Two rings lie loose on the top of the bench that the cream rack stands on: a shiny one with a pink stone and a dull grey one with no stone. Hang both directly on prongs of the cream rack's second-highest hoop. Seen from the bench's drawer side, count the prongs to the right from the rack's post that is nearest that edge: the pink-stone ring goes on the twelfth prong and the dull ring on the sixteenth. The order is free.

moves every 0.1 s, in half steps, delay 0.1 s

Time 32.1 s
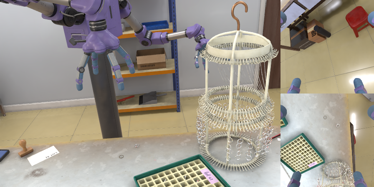C525 R459585472500600500584500554195t500390679i609500679m500609679r391500679 L603642644522564426404501473195t500610679i610500679m500390679r390500679

hold
Ri503500499r497500499
Ri513500494r487500494
Ri523500489r477500489
Ri530500482r470500482
Ri521500487r479500487
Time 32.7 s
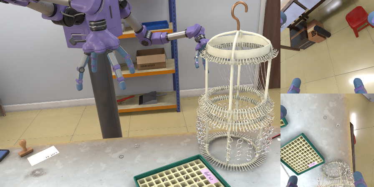C525 R459585472500600500584500554195t500390679i632500668m500609679r368500668 L603642644522564426404501473195t500610679i610500679m500390679r390500679

Ri514500489r486500489
Ri506500495r494500495
hold
Rt500501500m500499500
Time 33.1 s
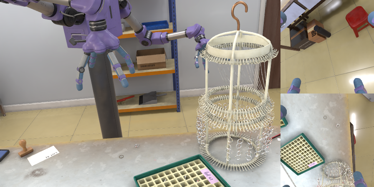C525 R459585472500600500584500554195t500391679i646500658m500609679r354500658 L603642644522564426404501473195t500610679i610500679m500390679r390500679

R503504499501500498500t500512500m500488500
R506508496502500494500t500512500
R514516492504500489500t500510499m500490499
R523526490506502483500t500506500m500490500
R532534484508502478500t500505500m500489500
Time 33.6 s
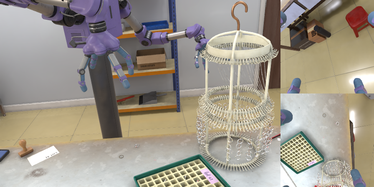C525 R461587471506600502584494554172t500404679i646500658m500596679r354500658 L603642644522564426404501473195t500610679i610500679m500390679r390500679

R537538482510500474500t500505500m500488500
R539540481509498469500t500507500m500489500
R541542481508500467500t500508500m500489500
R541542481506500466500t500508500m500488500
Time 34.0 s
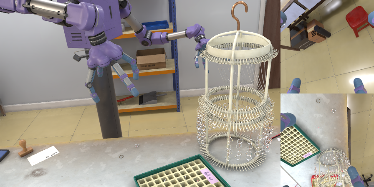C525 R471596467528595510580471552146t500414679i646500658m500580679r354500658 L603642644522564426404501473195t500610679i610500679m500390679r390500679

R541544483504500467500t500508500m500488500
R540546485504502467500t500508500m500488500
R539546487505504465500t500508500m500488500
R537546488502504467500t500508500m500488500
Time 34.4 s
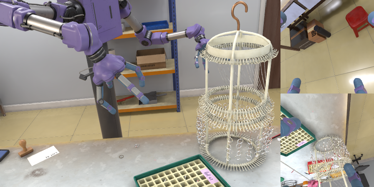C525 R479605464547587513572453550124t500423679i646500658m500567679r354500658 L603642644522564426404501473195t500610679i610500679m500390679r390500679

R534546489500506466500t500508500m500488500
R531546490499510468500t500511500m500488500
R529546492499512468500t500512500m500487499
R527544495499514468500t500512500m500487494
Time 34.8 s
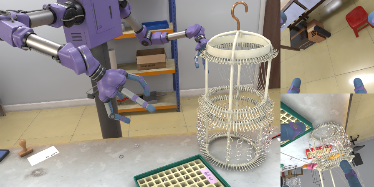C525 R486614462567573511562437547097t500435679i646500658m500552679r354500658 L603642644522564426404501473195t500610679i610500679m500390679r390500679

R525542497497516469500t500512500m500488489
R520538499495518473500t500512500m500487486
R513532499496520477500t500513496m500489490
R509528499497522480500t500513491m500489495
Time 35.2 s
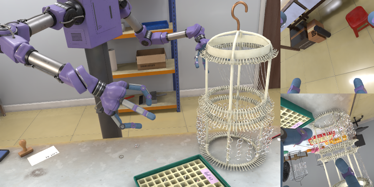C525 R492623461583556499552425540060t500453678i646500658m500533664r354500658 L603642644522564426404501473195t500610679i610500679m500390679r390500679

R506528502496524482500t500511488m500491498
R505526504496526483500t500511488
R502522505496528488500t500510493m500496500
R500518506497528490500t500508497
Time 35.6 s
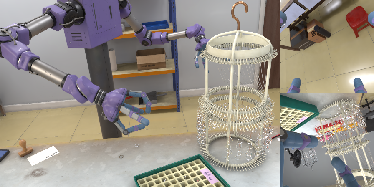C525 R493627460587547484549420534038t500467664i646500658m500525663r354500658 L603642644522564426404501473195t500610679i610500679m500390679r390500679

R499512508498528495500t500505499
R497508507500528500500t500504500
R497508507502526505500t500504500
R495508507505524510500t500498499i499500501m500497498r501500501
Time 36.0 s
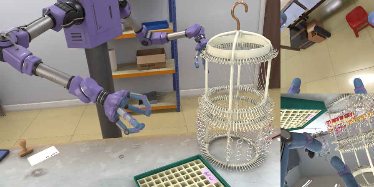C525 R492630461582545465554419523028t500475663i646500658m500523663r354500658 L603642644522564426404501473195t500610679i610500679m500390679r390500679

R492506510505522515500t500498500i500500499m500499500r500500499
R491506512506520517500t500502500i500500499r500500499
R490504509508518518500i501500499m500501501r499500499
R488504510510514519500m500501500
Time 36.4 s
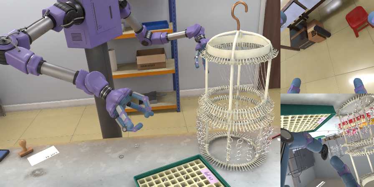C525 R490631463570556455566425510026t500476663i646500657m500522663r354500657 L603642644522564426404501473195t500610679i610500679m500390679r390500679

R484504509511512521500
R480504507512510524500
R478504507514508526500
R476504506515506527500
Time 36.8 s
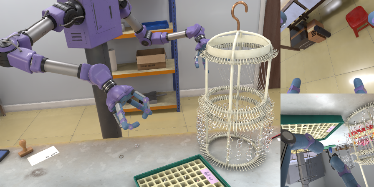C525 R486633465558568456576435500026t500477663i646500657m500523663r354500657 L603642644522564426404501473195t500610679i610500679m500390679r390500679

R474506505518504526500
R473508505518502526500
R471508502520502527500
R468512501521500525500
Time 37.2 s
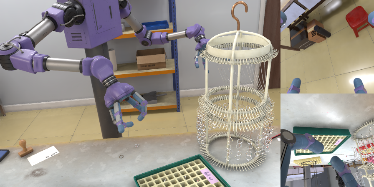C525 R479635466540585466588454490026t500477663i646500657m500523663r354500657 L603642644522564426404501473195t500610679i610500679m500390679r390500679

R468516499521498525500
R468522499521496523500
R469528497523494524500
R467536496521494523500
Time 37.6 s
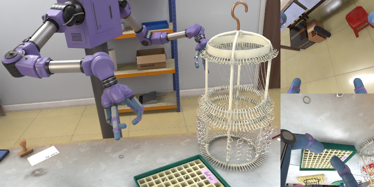C525 R472640467525595482595472488026t500477663i646500657m500523663r354500657 L603642644522564426404501473195t500610679i610500679m500390679r390500679

R471548498520494520500
R470558499518494522500
R472566500516494521500
R476568502512494519500
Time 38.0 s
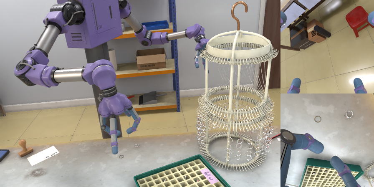C525 R466650467513599495599486490026t500477663i646500657m500523663r354500657 L603642644522564426404501472195t500610679i610500679m500390679r390500679

R478564502506496517500
R482554502501498515500
R487538501500500511500
R491522501500500506500
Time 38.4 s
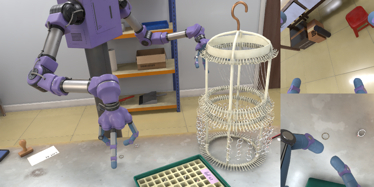C525 R461662468502600500600498493026t500477663i646500657m500523663r354500657 L603642644522564426404501472195t500610679i610500679m500390679r390500679

R496510499
hold
R500500500
hold
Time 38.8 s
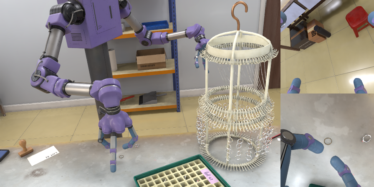C525 R460665468500600500600500493026t500477663i646500657m500523663r354500657 L603642644522564426404501473195t500610679i610500679m500390679r390500679

R500502500
R502512501
R502522501
R502536501
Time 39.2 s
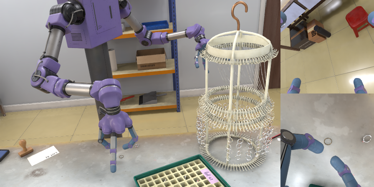C525 R460666468500600500600500493026t500477663i646500657m500523663r354500657 L603642644522564426404501473195t500610679i610500679m500390679r390500679

R502544501
R501540503
R500528500
R500518500
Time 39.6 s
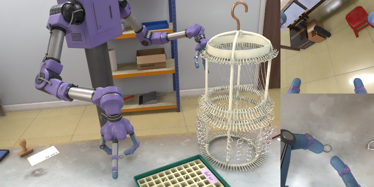C525 R460674468500600500600500493026t500477663i646500657m500523663r354500657 L603642644522564426404501473195t500610679i610500679m500390679r390500679

R500512500
R500506500
R500506500
hold
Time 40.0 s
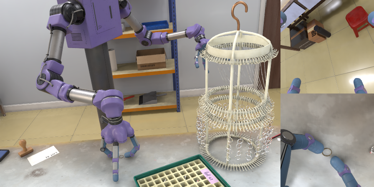C525 R461676468500600500600500493025t500478662i646500657m500522662r354500657 L603642644522564426404501473195t500610679i610500679m500390679r390500679

hold
Rt500504501m500496501
hold
Rt500504501m500496501
R497504501t500504501m500496501
Rt500504501m500496501
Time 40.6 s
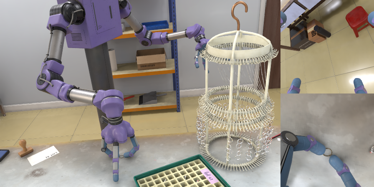C525 R461676468500600500600500493014t500483662i646500657m500517662r354500657 L603642644522564426404501473195t500610679i610500679m500390679r390500679

Rt500504501m500496501
Rt500500499i499500501m500499499r501500501
Rt500502497i494500505m500496496r506500505
Ri493500506r507500506
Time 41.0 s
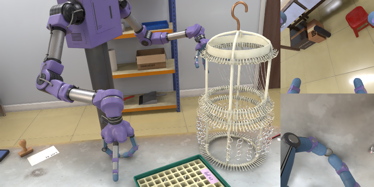C525 R461676468500600500600500493012t500484662i645500659m500516662r355500659 L603642644522564426404501473195t500610679i610500679m500390679r390500679

Rt500503498i492500506m500495497r508500506
Ri492500506r508500506
Ri492500506r508500506
hold
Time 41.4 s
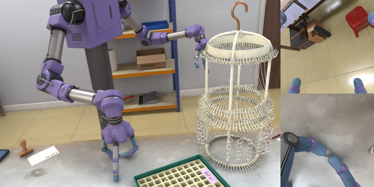C525 R461676468500600500600500493012t500484662i639500664m500516662r362500664 L603642644522564426404501473195t500610679i610500679m500390679r390500679

R500504500i492500506r508500506
R500500500
R500496500
R500490500i492500505r508500505
R506480502499502497500i492500505r507500505
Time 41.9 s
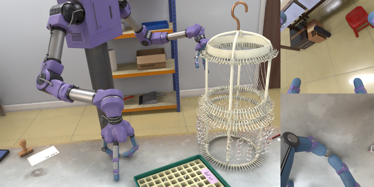C525 R461675468500600500600500493012t500484662i633500668m500516662r368500669 L603642644522564426404501473195t500610679i610500679m500390679r390500679

R516466502498504493500i492500505r506500504
R531452503496508488500i492500504r504500503
R548444508494512481500i494500503r501500500
R562444511492514476500
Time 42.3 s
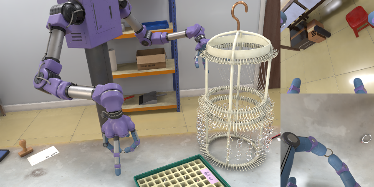C525 R466667468507600497599493488012t500484662i623500673m500516662r374500672 L603642644522564426404501473195t500610679i610500679m500390679r390500679

R570448512494514472500
R572452512495514468500i499500501r503500501
R572452512496514466500r505500502
R572452512496514466500
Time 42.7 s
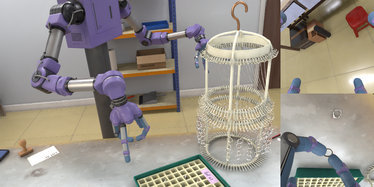C525 R482656471527596491593472478012t500484662i622500674m500516662r376500673 L603642644522564426404501473195t500610679i610500679m500390679r390500679

R572452512497514467500
R570452513497512467500
R567448515498510465500
R565446514498510465500
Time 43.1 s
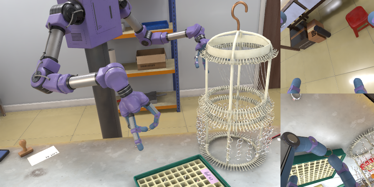C525 R498645473547587485582450470012t500484662i621500675m500516662r379500674 L603642644522564426404501473195t500610679i610500679m500390679r390500679

R563444515498510465500
R562442517498508465500
R560440516499508463500
R558438516501506464500
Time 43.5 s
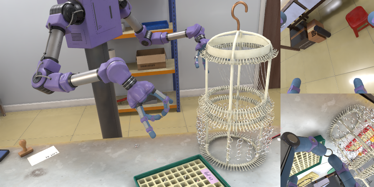C525 R512632477566572480564432466012t500484662i621500675m500516662r379500674 L603642644522564426404501473195t500610679i610500679m500390679r390500679

R554440516499506468500
R546448515500504472500
R533466510499502480500
R519482505500502489500
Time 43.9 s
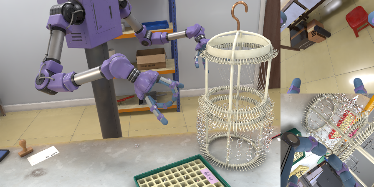C525 R523620480580556478547420463012t500484662i621500675m500516662r379500674 L603642644522564426404501473195t500610679i610500679m500390679r390500679

R509494504
hold
hold
hold
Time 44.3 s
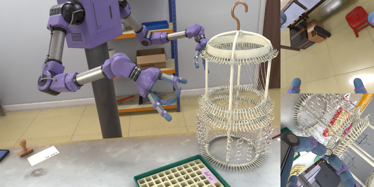C525 R525618480581554477544418463012t500484662i621500675m500516662r379500674 L603642644522564426404501473195t500610679i610500679m500390679r390500679

R513502511
R528502521
R553502531
R566504534498498499500
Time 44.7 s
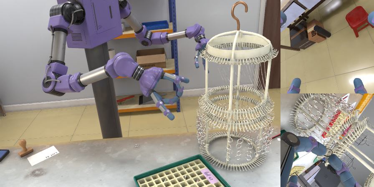C525 R531618484581554477544418463012t500484662i621500675m500516662r379500674 L603642644522564426404501472195t500610679i610500679m500390679r390500679

R574504526
R570502513
R550502504
R526500499500500500500
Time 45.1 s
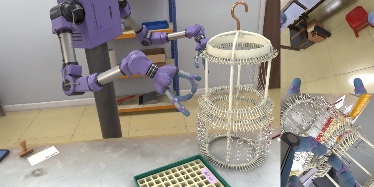C525 R545619488581554478544418464012t500484662i621500675m500516662r379500674 L603642644522564426404501472195t500610679i610500679m500390679r390500679

R508500497
R503500499
hold
hold
R501498496
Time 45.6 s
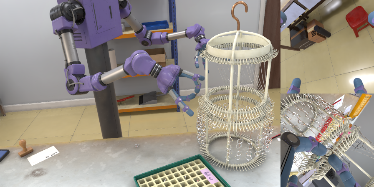C525 R546619487581554478544418464012t500484662i621500675m500516662r379500674 L603642644522564426404501473195t500610679i610500679m500390679r390500679

R505498493
R510496491
R514498490
R515500489
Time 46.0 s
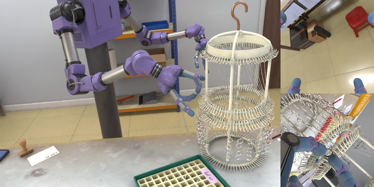C525 R548619486582554478544418464012t500484662i621500675m500516662r379500674 L603642644522564426404501473195t500610679i610500679m500390679r390500679

R513504488
R510504491
R507502494
R504502495
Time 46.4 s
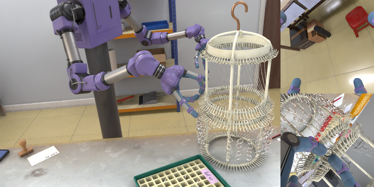C525 R550619484581554478544418464012t500484662i621500675m500516662r379500674 L603642644522564426404501473195t500610679i610500679m500390679r390500679

R504502495
R503502497
R503502499
hold
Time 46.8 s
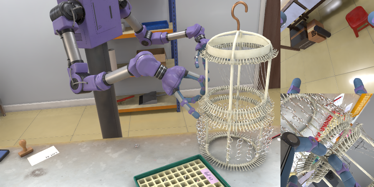C525 R551620483581554478544418464012t500484662i621500675m500516662r379500674 L603642644522564426404501473195t500610679i610500679m500390679r390500679

hold
hold
Rt500502499m500498498
Rt500499500m500499500
Rt500498500m500502500
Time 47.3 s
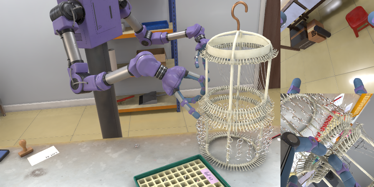C525 R551620483581554478544418464012t500484662i621500675m500516662r379500674 L603642644522564426404501473195t500610679i610500679m500390679r390500679

Rt500495500m500505500
Rt500494500i507500496m500506500r493500496
Ri515500490r485500491
Ri516500489r482500489
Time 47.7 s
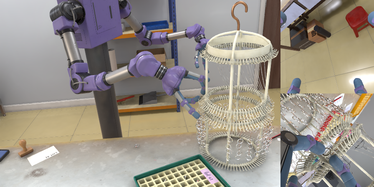C525 R551620483581554478544418464023t500478662i628500671m500521662r372500670 L603642644522564426404501473195t500610679i610500679m500390679r390500679

Ri515500490r485500490
Ri509500493m500501500r491500493
Ri507500495r495500496
hold
